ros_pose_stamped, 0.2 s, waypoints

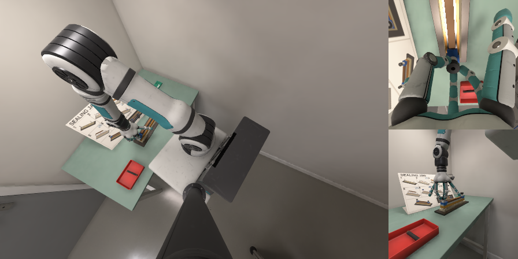R 453 143 100, 0 0 -100, -68 73 0, 25, tips 0 -20 147, 101 -33 139, 12 16 147, -11 17 146, -102 -33 138. Base. Camera -25 143 927, 21 -29 -93, -81 -59 0
pose: {position: {x: 0.4530, y: 0.1430, z: 0.1001}, orientation: {x: 0.367, y: -0.930, z: 0.001, w: 0.002}}
gripper: {position: 0.0248}
thumb: {thumb_x: 0.0000, thumb_y: -0.0203, thumb_z: 0.1466}
index: {index_x: 0.1011, index_y: -0.0329, index_z: 0.1390}
middle: {middle_x: 0.0124, middle_y: 0.0160, middle_z: 0.1468}
ring: {ring_x: -0.0114, ring_y: 0.0172, ring_z: 0.1461}
little: {little_x: -0.1023, little_y: -0.0333, little_z: 0.1377}
base: {forward: 0.0000, left: 0.0000, turn_left: 0.000}

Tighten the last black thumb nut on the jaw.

pose: {position: {x: 0.4532, y: 0.1434, z: 0.1001}, orientation: {x: 0.144, y: -0.990, z: 0.001, w: 0.002}}
gripper: {position: 0.0099}
thumb: {thumb_x: 0.0000, thumb_y: -0.0104, thumb_z: 0.1417}
index: {index_x: 0.0971, index_y: -0.0319, index_z: 0.1420}
middle: {middle_x: 0.0058, middle_y: 0.0093, middle_z: 0.1425}
ring: {ring_x: -0.0075, ring_y: 0.0095, ring_z: 0.1422}
little: {little_x: -0.0963, little_y: -0.0313, little_z: 0.1417}
base: {forward: -0.0001, left: 0.0001, turn_left: 0.000}
